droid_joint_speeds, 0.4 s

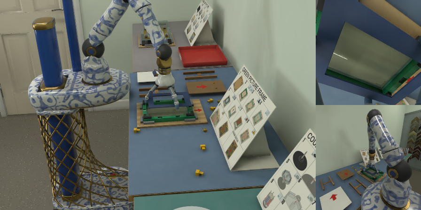R joints 6 31 -28 120 26 35 -52, 402 -193 63, 0 1 -100, 100 -1 0, 142, tips 0 -94 139, 82 47 138, -83 47 138. Torso joints 588. Base. Camera 282 -1892 901, 4 89 -45, 100 -7 -4

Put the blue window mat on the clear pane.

[0.17, 0.09, 0.07, 0.00, 0.07, -0.08, -0.16, 0.00, 0.000, 0.000, 0.000, 0.000, 0.000, 0.000, 0.000, 0.000, 0.000, 0.000, 0.000, 0.000, 0.000]
